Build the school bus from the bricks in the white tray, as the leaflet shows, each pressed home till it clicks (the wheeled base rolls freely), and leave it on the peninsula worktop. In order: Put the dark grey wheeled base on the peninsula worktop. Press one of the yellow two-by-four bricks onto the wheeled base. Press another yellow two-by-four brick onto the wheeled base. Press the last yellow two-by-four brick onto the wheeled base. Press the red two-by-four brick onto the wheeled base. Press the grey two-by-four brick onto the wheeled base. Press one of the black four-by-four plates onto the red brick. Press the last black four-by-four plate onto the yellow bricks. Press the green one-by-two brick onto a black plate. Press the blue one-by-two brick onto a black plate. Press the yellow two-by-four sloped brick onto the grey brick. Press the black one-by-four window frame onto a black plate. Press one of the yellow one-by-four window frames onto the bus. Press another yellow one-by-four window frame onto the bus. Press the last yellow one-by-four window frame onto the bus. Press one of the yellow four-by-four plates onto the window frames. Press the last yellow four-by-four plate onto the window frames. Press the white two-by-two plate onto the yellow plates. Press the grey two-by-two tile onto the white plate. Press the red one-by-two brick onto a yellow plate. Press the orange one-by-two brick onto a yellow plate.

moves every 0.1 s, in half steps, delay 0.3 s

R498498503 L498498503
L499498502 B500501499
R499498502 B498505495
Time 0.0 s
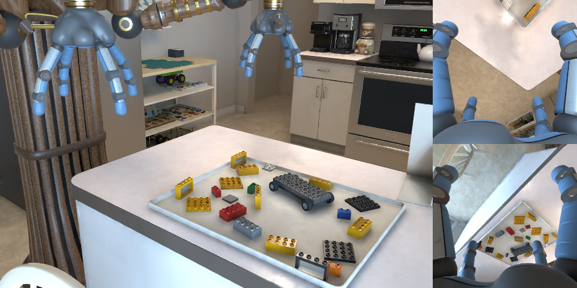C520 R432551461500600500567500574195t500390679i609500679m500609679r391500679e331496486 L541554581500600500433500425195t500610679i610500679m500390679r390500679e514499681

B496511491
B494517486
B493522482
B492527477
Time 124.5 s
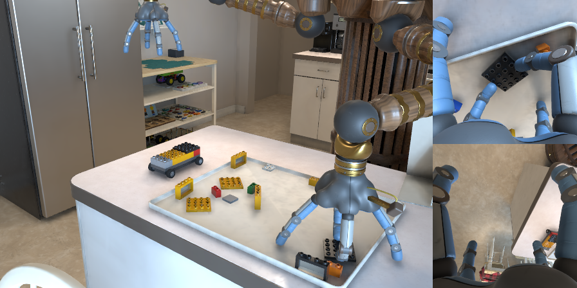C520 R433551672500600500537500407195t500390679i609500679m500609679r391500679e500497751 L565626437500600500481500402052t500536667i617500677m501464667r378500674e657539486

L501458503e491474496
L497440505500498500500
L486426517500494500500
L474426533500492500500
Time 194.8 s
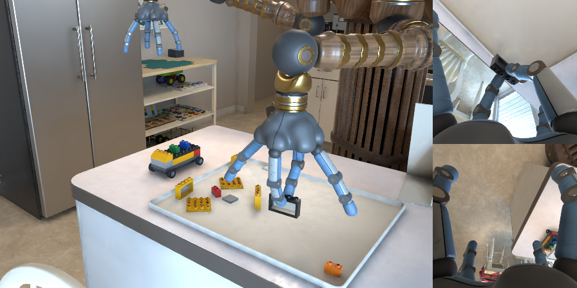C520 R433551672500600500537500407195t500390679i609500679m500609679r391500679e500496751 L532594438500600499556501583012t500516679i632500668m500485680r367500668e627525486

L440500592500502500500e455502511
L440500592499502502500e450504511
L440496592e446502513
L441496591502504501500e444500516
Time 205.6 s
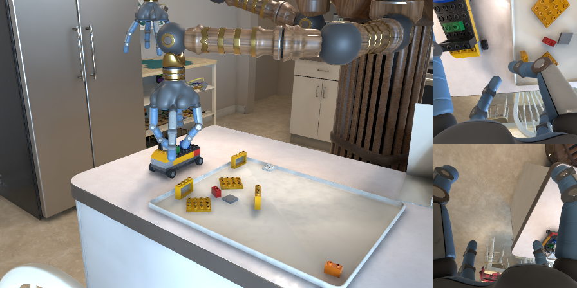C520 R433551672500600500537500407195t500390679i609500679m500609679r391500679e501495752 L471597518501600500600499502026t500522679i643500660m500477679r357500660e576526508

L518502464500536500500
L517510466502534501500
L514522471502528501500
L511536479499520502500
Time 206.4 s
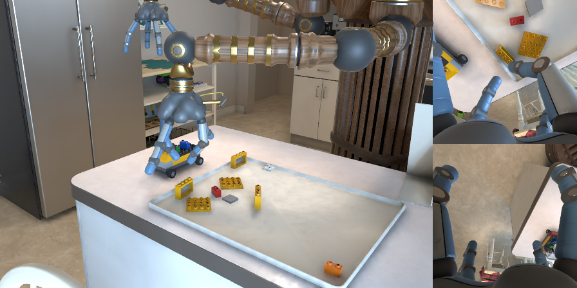C520 R433551672500600500537500407195t500390679i609500679m500609679r391500679e501496751 L477602503500600500587500450026t500522679i643500660m500477679r357500660e582530503

hold
L503498502
hold
hold
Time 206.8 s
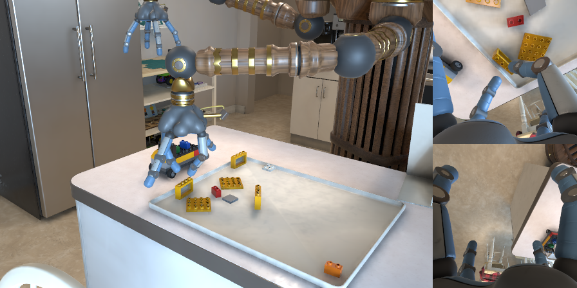C520 R433551672500600500537500407195t500390679i609500679m500609679r391500679e501496751 L477609502500600500586500448026t500522679i643500660m500477679r357500660e583533503

hold
L501500503
hold
hold
hold
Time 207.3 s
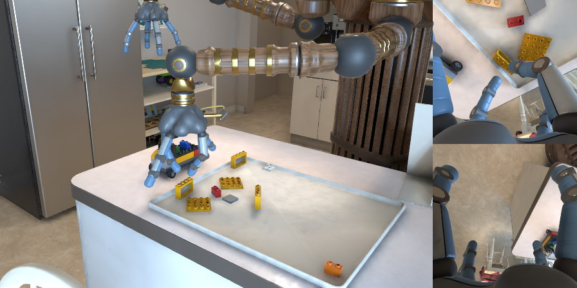C520 R433551672500600500537500407195t500390679i609500679m500609679r391500679e501496751 L477609502500600500586500448026t500522679i643500660m500477679r357500660e583533503

L503512499
L503526499
L504532501
L502528501
L502524501
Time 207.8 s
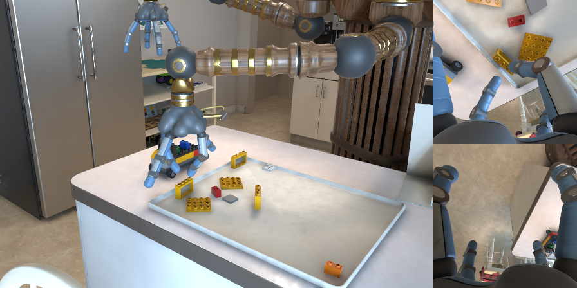C520 R433551672500600500537500407195t500390679i609500679m500609679r391500679e501496751 L477610502500600500586500448026t500522679i643500660m500477679r357500660e582534503

L503518502
L503508502
hold
L502498501
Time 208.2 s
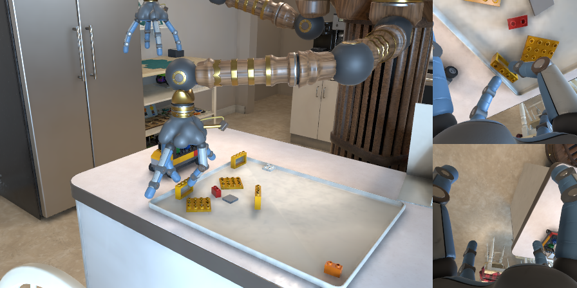C520 R433551672500600500537500407195t500390679i609500679m500609679r391500679e501496751 L477617502500600500586500448026t500522679i643500660m500477679r357500660e582538504

Lt500495500i503500497m500505500r497500497
hold
Lt500495500m500505500
Lt500495500m500505500
Lt500495500m500505500
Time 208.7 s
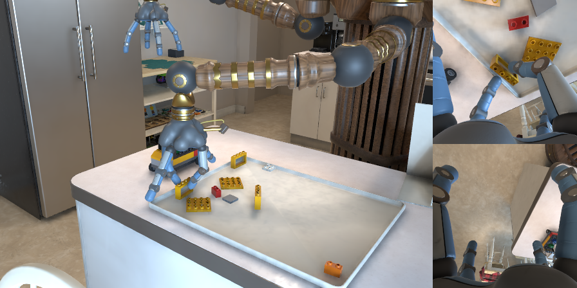C520 R433551672500600500537500407195t500390679i609500679m500609679r391500679e501496751 L477618502500600500586500448024t500521679i643500660m500478679r357500660e582539504

Lt500499500m500503500
Lt500498498i502500498m500505497r498500498
Li499500500m500506496r501500500
Lt500495498i498500501m500506497r502500501
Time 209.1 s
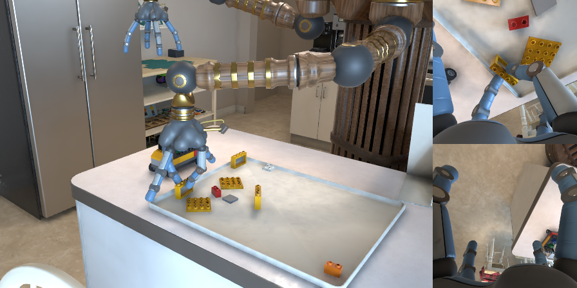C520 R433551672500600500537500407195t500390679i609500679m500609679r391500679e501496751 L477618502500600500586500448013t500515679i642500661m500483680r358500661e582539504

Li499500501r501500501
hold
hold
L503480499
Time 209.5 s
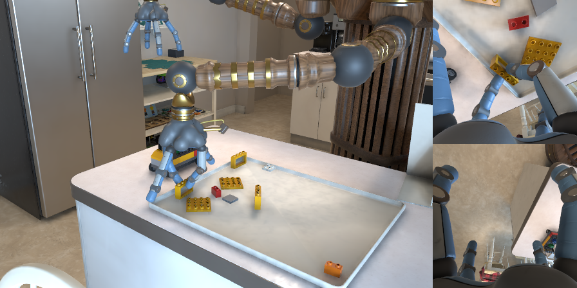C520 R433551672500600500537500407195t500390679i609500679m500609679r391500679e501496751 L477618502500600500586500448012t500516679i637500665m500484679r363500665e582539504

L503458499i499500500r501500500e491474503
L503430502
L503408502
L502396504500498500500i495500503r505500503
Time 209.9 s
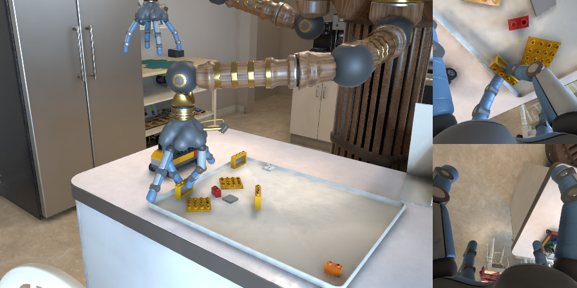C520 R433551672500600500537500407195t500390679i609500679m500609679r391500679e501496751 L477617502500600500586500448012t500515679i639500664m500484680r361500664e582538503

L503402509501494498500e483452511
L503432528501482498500e485460512
L501466546500470500500
L503490554500466500500
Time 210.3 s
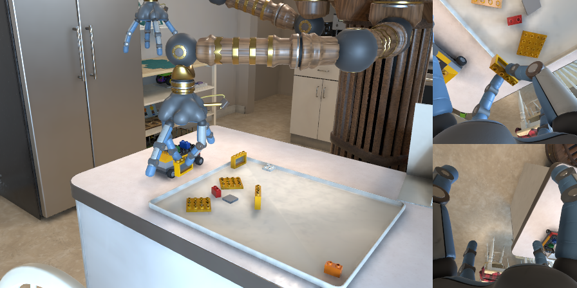C520 R433551672500600500537500407195t500390679i609500679m500609679r391500679e501497751 L477599502499600500586501449012t500515679i636500665m500484680r364500665e583528503

L502496556500464500500
L503500554500464500500
L503500554502464501500
L505500555502464501500e485502509
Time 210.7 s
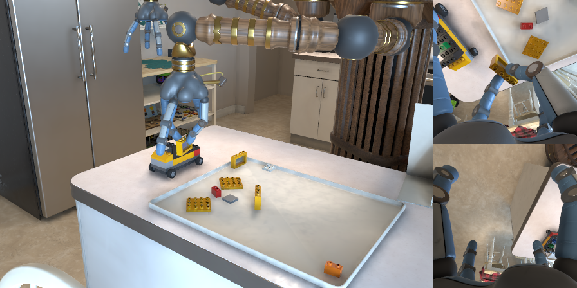C520 R433551672500600500537500407195t500390679i609500679m500609679r391500679e501497751 L477589511500600500594500467012t500515679i632500668m500484680r368500668e583522503

L505502555502466501500e481498511
L503500554502466501500
L503500554502464501500
L503498554500464500500
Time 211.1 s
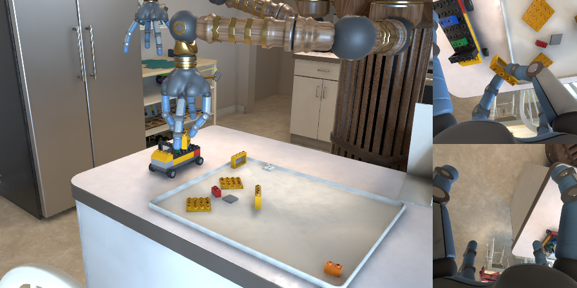C520 R433551672500600500537500407195t500390679i609500679m500609679r391500679e501497751 L478589523499600500600501495012t500515679i632500668m500484680r368500668e581522504

L504500553500466500500
L504500553502466501500e476500515
L503500554502464501500e481498514
L503498554502464501500e477502516
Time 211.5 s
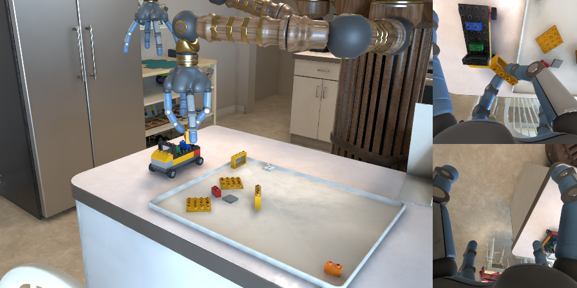C520 R433551672500600500537500407195t500390679i609500679m500609679r391500679e501497751 L478590534499600500598501519012t500515679i632500668m500484680r368500668e579522506

L503500554502466501500e476500518
L503500554500466500500e475500520
L504500553500464500500e475502520
L504500553502466501500
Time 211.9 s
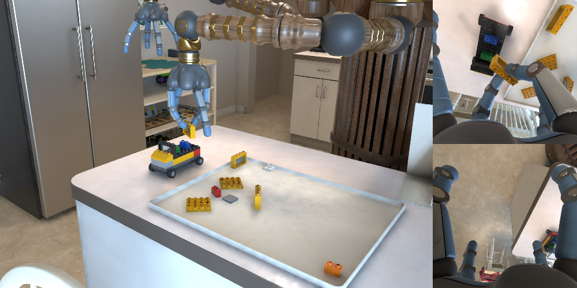C520 R433551672500600500537500407195t500390679i609500679m500609679r391500679e501496751 L478590547499600499588502548012t500515679i632500668m500484680r368500668e576521508

L505504551502468501500
L504512538500474500500
L503516525500484500500
L502512511
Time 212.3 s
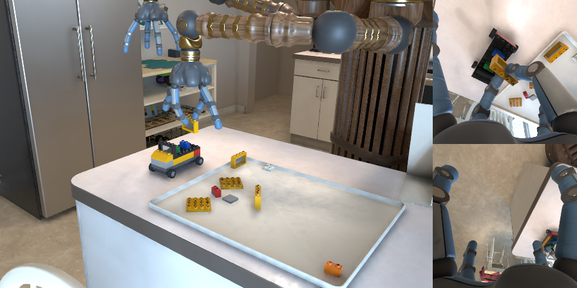C520 R433551672500600500537500407195t500390679i609500679m500609679r391500679e501496751 L478590558499600499574502567012t500515679i632500668m500484680r368500668e572520511

L504504501502498501500
hold
hold
L503498499
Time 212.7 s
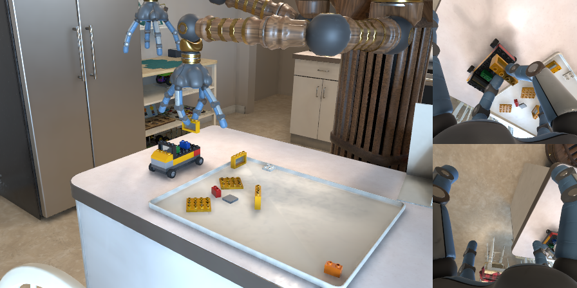C520 R433551672500600500537500407195t500390679i609500679m500609679r391500679e501496751 L478593566499600498562502579012t500515679i632500668m500484680r368500668e569522513

hold
hold
hold
hold
hold
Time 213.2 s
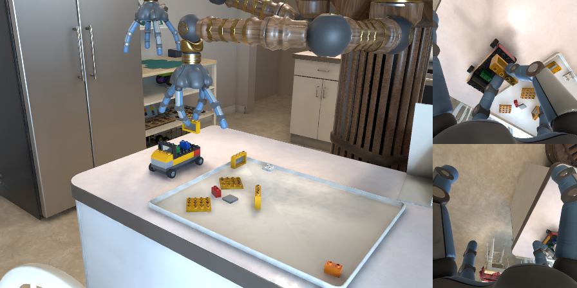C520 R433551672500600500537500407195t500390679i609500679m500609679r391500679e501496751 L478593565498600499561502579012t500515679i632500668m500484680r368500668e570522513

hold
L504498498
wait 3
L503512499
L504526501
L504534501e491514506
L503534499
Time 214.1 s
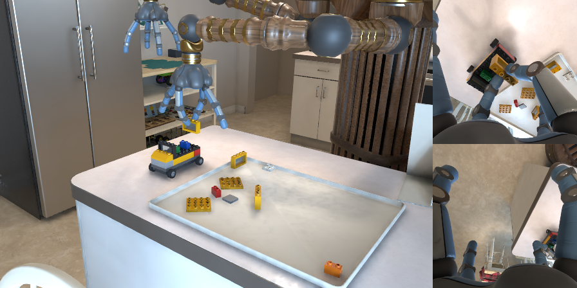C520 R433551672500600500537500407195t500390679i609500679m500609679r391500679e501496751 L478593565498600499561502579012t500515679i632500668m500484680r368500668e570522513

L501528498
L504520498
L503512499
L503506499
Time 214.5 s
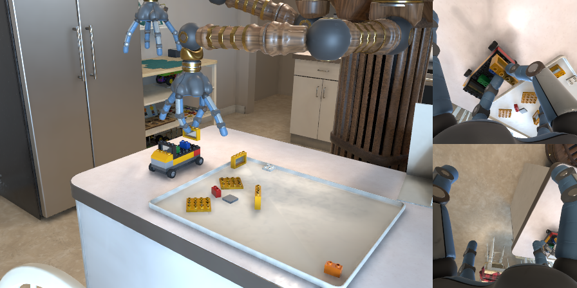C520 R433551672500600500537500407195t500390679i609500679m500609679r391500679e501497751 L478600565499600499561502579012t500515679i632500668m500484680r368500668e570525513

hold
L503500499
hold
L503502499
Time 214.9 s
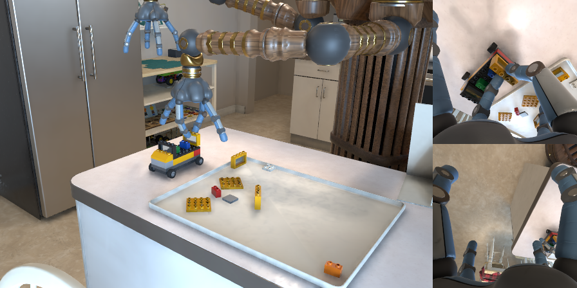C520 R433551672500600500537500407195t500390679i609500679m500609679r391500679e501497751 L478604565498600499561502579012t500515679i632500668m500484680r368500668e570527513

hold
hold
hold
hold
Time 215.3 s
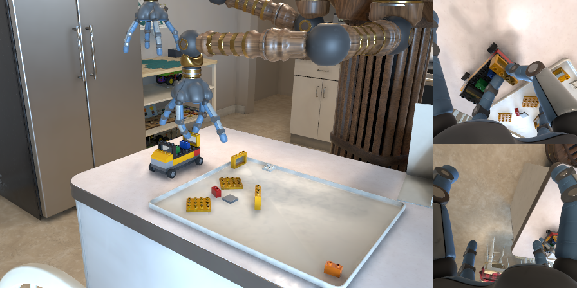C520 R433551672500600500537500407195t500390679i609500679m500609679r391500679e501497751 L478605565498600499561502579012t500515679i632500668m500484680r368500668e570528513

hold
Lt500489494m500516491
L504498501t500479487i498500501m500530480r502500501
Lt500470479i494500504m500542467r506500504
Lt500471478i493500504m500542466r507500504
L503502499t500471479i492500504r508500504
L503508499i492500504r508500504
L503514499t500472480
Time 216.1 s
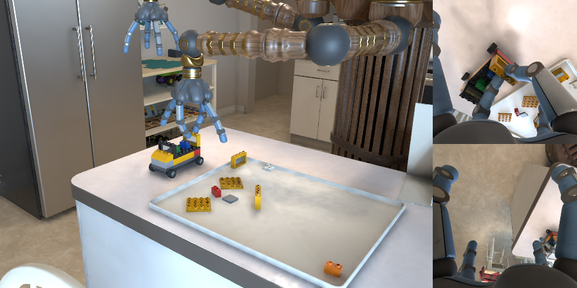C520 R433551672500600500537500407195t500390679i609500679m500609679r391500679e501497751 L478605565498600499561502579009t500513678i630500669m500485679r370500669e570528513

L504518498i495500503r505500503
L504520498i495500503r505500503
hold
L504512498
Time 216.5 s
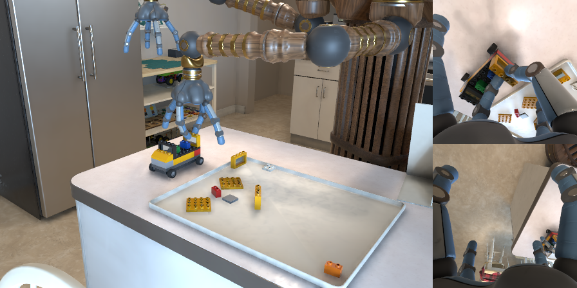C520 R433551672500600500537500407195t500390679i609500679m500609679r391500679e501497751 L478606566498600499561502579008t500513678i620500674m500485679r380500674e570528513

L504506498
L504500498
L504498498
L503496499
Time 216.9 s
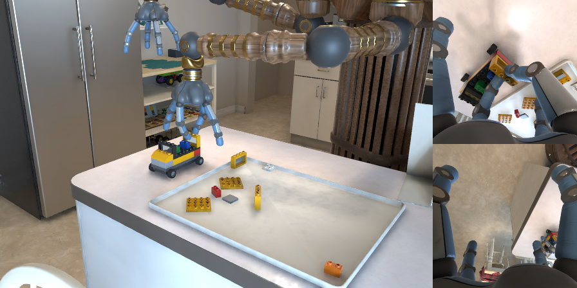C520 R433551672500600500537500407195t500390679i609500679m500609679r391500679e500497751 L478606566498600499561502579008t500513678i616500677m500485679r384500677e570529513

hold
hold
hold
hold
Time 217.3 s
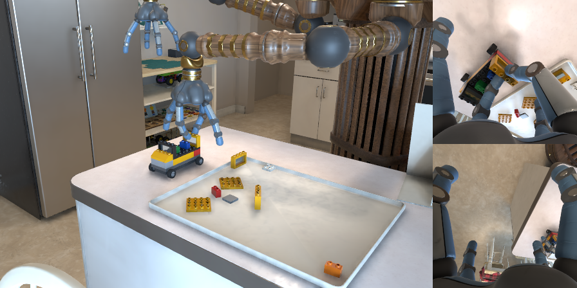C520 R433551672500600500537500407195t500390679i609500679m500609679r391500679e501497751 L478606565498600499561502579008t500513678i616500677m500485679r384500677e570529513

hold
Lt500485491m500523486
Lt500499500m500501500
Lt500501500m500499500
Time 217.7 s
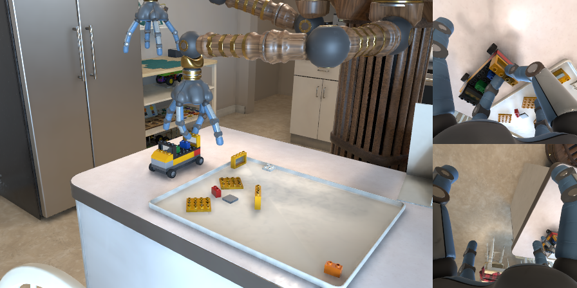C520 R433551672500600500537500407195t500390679i609500679m500609679r391500679e501497751 L478606565498600499561502579008t500513678i616500677m500485679r384500677e570529513

Lt500501499m500499499
Lt500501499m500499499
Lt500502499m500498499
Lt500505500i513500494m500496500r487500494
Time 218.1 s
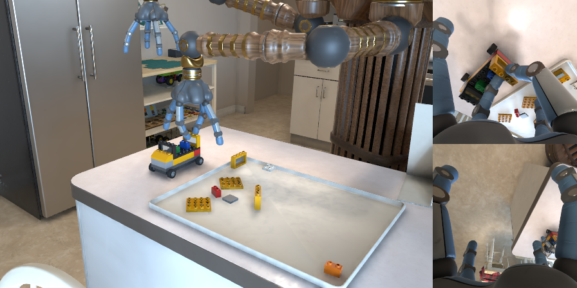C520 R433551672500600500537500407195t500390679i609500679m500609679r391500679e501497751 L478605565498600499561502579012t500515679i616500677m500483680r384500677e570529513

Lt500505500i519500489r481500489
Li518500489m500498500r482500489
Li514500490r486500490
Li512500491r488500491
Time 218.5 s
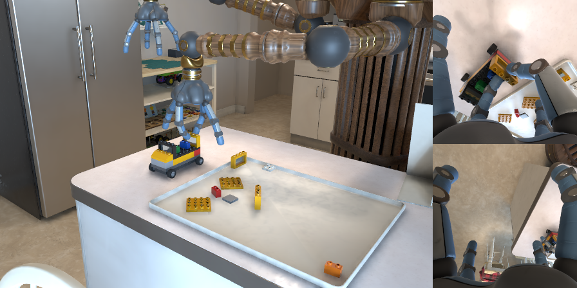C520 R433551672500600500537500407195t500390679i609500679m500609679r391500679e501497751 L478606565498600499561502579018t500518678i619500676m500480679r381500676e570529513

Li509500493r491500493
hold
Li502500498r498500498
hold
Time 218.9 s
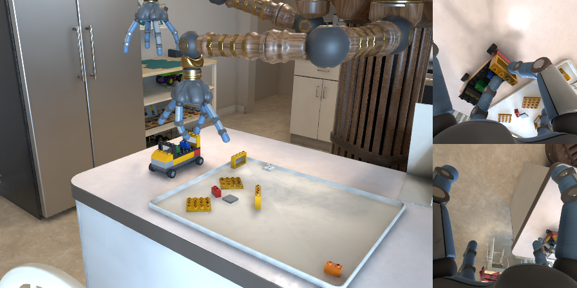C520 R433551672500600500537500407195t500390679i609500679m500609679r391500679e501497751 L478606565498600499561502579023t500521678i642500661m500479679r358500661e570529513

L504486498i501500499r499500499
Re494504491 L504462498i503500497r497500497e494478506
L509450497500506500500t500502500m500499500e499470502
L521456497500520500500
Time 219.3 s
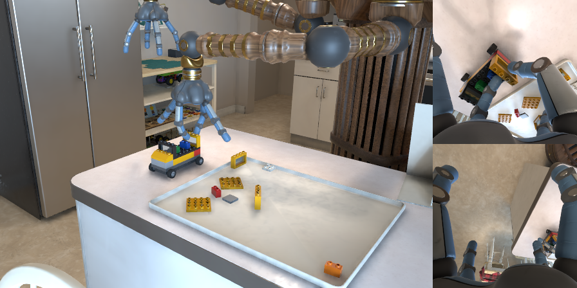C520 R433551672500600500537500407195t500390679i609500679m500609679r391500679e501497751 L478605565498600499561502579023t500521678i643500660m500479679r357500660e570529513

L529474492500532500500
L533488490501536498500
L534498489501536498500
L533500490500536500500e515502488
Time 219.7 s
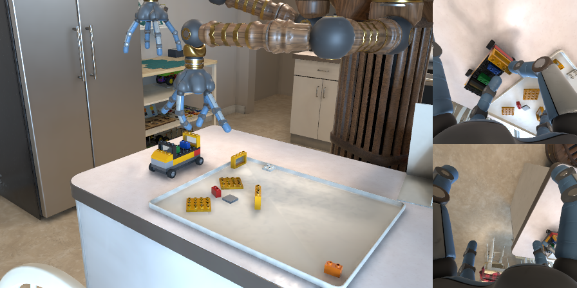C520 R433551672500600500537500407195t500390679i609500679m500609679r391500679e500497751 L481596565498600499569502572025t500523678i643500660m500478679r357500660e571523511

L533500490498536499500e519500486
L533500493501536498500e519504486
L534500491501536498500e518502488
L534500491500536500500
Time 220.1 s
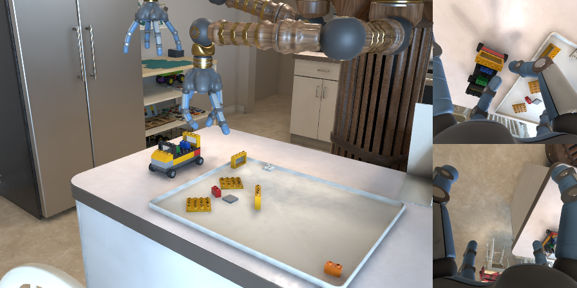C520 R433551672500600500537500407195t500390679i609500679m500609679r391500679e500497751 L487596563498600499585502553026t500523678i643500660m500478679r357500660e577523507

L533500490500536500500
L533500490499536497500
L533500490499536497500
L532500492500536500500
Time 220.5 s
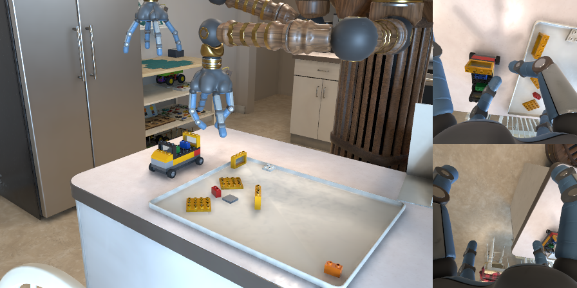C520 R433551672500600500537500407195t500390679i609500679m500609679r391500679e500497751 L495596561498600500597502523026t500523678i643500660m500478679r357500660e582523503

L533500493500536500500e519504489
L534500491501536498500e518496490
L533500490501536498500e518500490
L533500490500536500500
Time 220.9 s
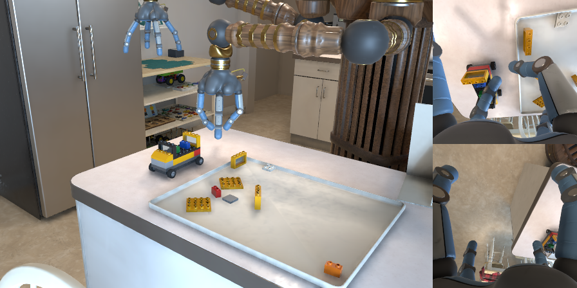C520 R433551672500600500537500407195t500390679i609500679m500609679r391500679e500497751 L501596559499600500600501495026t500523678i643500660m500478679r357500660e588525500

L533500493498536499500
L533500493498536499500
L532502492500536500500
L533508490501534498500
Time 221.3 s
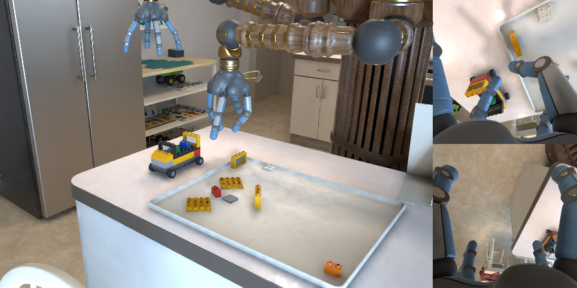C520 R433551672500600500537500407195t500390679i609500679m500609679r391500679e500497751 L507597557499600500596501471026t500523678i643500660m500478679r357500660e594524497

L529522492499530497500e514512493
L522538495498522499500e507516497
L514544497500514500500e504524498
L506544499e500530500
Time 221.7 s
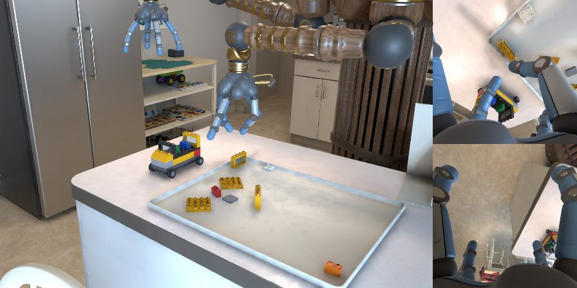C520 R433551672500600500537500407195t500390679i609500679m500609679r391500679e500497751 L514598555500600500584500445026t500523678i643500660m500478679r357500660e599526494

L503530499r496500496
L503514502
hold
L502498501
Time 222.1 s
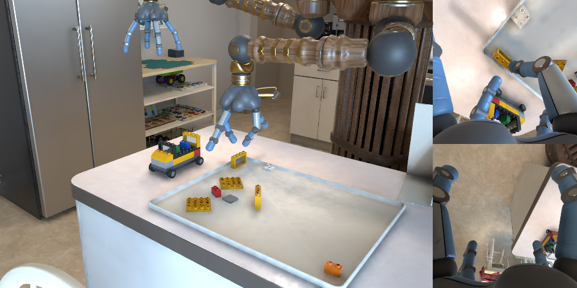C520 R433551672500600500537500407195t500390679i609500679m500609679r391500679e500497751 L517607554500600500577500436026t500523678i643500660m500478679r357500660e602530493

Lt500500501
hold
hold
L500498500
hold
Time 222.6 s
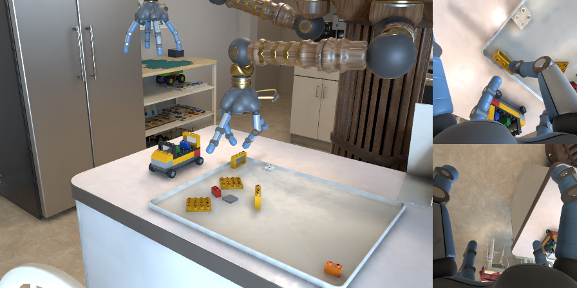C520 R433551672500600500537500407195t500390679i609500679m500609679r391500679e500497751 L517609554500600500577500436026t500523679i643500660m500478679r357500660e601531493

L502500501
hold
hold
L503512499
L503528499
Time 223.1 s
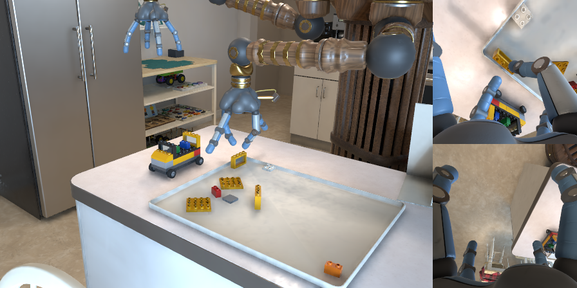C520 R433551672500600500537500407195t500390679i609500679m500609679r391500679e500497751 L517609554500600500577500436026t500523679i643500660m500478679r357500660e601531493

L503532499
L503528499
L503526499
L502520501
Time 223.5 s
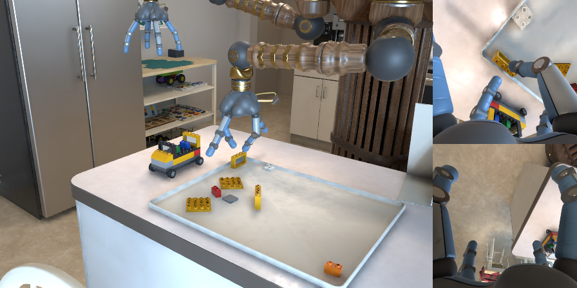C520 R433551672500600500537500407195t500390679i609500679m500609679r391500679e500497751 L517612554500600500577500436026t500523679i643500660m500478679r357500660e601534493

L502510501e493500503
Le493496503
hold
Lt500496500i503500497m500503500r497500498
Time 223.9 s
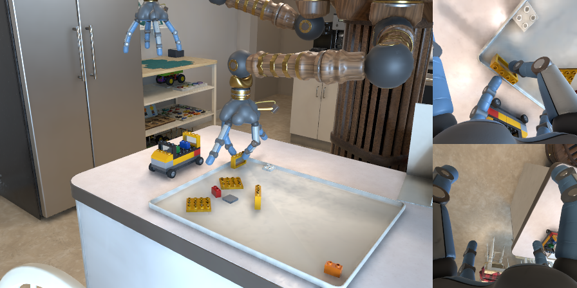C520 R433551672500600500537500407195t500390679i609500679m500609679r391500679e500497751 L517618554500600500577500436026t500523679i643500660m500478679r357500660e601537493

Lt500494500m500505500
Lt500494500
Lt500494500i503500497m500505500
Lt500494500m500505500
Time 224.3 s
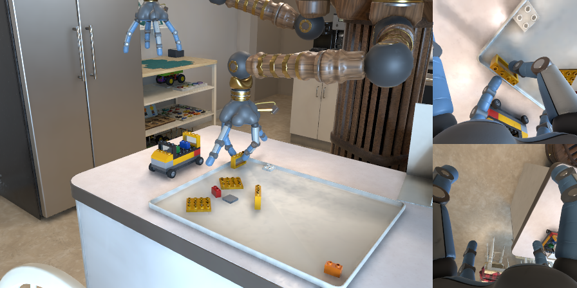C520 R433551672500600500537500407195t500390679i609500679m500609679r391500679e500497751 L517619554500600500577500436026t500523679i643500660m500478679r356500660e601536493

Lt500498500m500503500
Lt500497497i502500498m500505496r502500502
Lt500496497i499500500r507500506
Lt500494497i499500501m500507497r508500506
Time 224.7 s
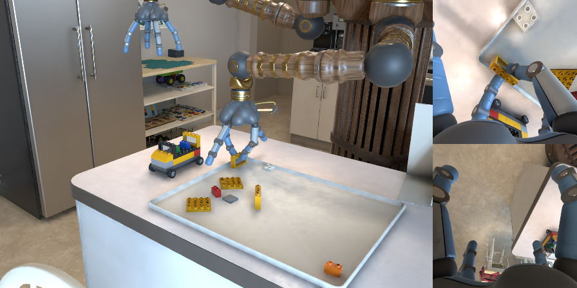C520 R433551672500600500537500407195t500390679i609500679m500609679r391500679e500497751 L517619554500600500577500436013t500515680i642500661m500483680r354500658e601536493

Li499500501r508500506
Lt500495498r507500505
hold
hold
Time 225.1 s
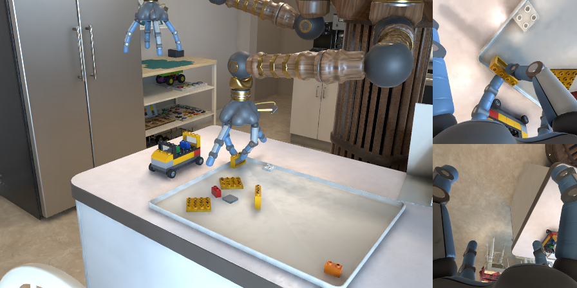C520 R433551672500600500537500407195t500390679i609500679m500609679r391500679e500497751 L517619554500600500577500436012t500515679i638500664m500483679r360500662e601536493

L502482501i499500501r502500502
L502462501
L503438499
L503418499e496458499
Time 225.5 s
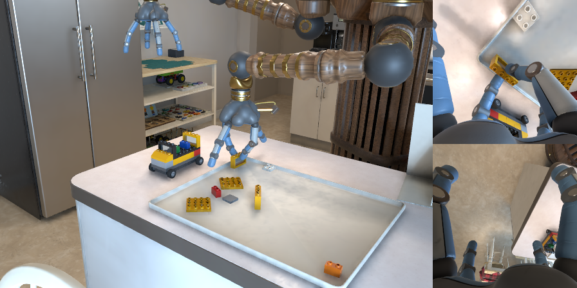C520 R433551672500600500537500407195t500390679i609500679m500609679r391500679e500497751 L517619554500600500577500436012t500515680i639500664m500484680r366500667e601536493

Re495504492 L502406501e496448502
L497406501e492448505
L471428498500498500500
L439452494
